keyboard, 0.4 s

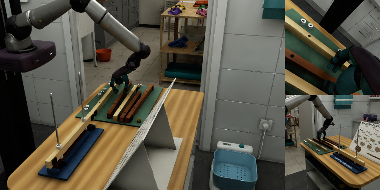R -112 628 1337, 2 100 -1, -98 2 21, 24, tips 15 27 124, 24 66 125, 7 66 125, -10 40 66, -21 39 59. Base. Camera 689, 0 44 90, 100 0 0

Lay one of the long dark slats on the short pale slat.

> d1 f19 w1 i1
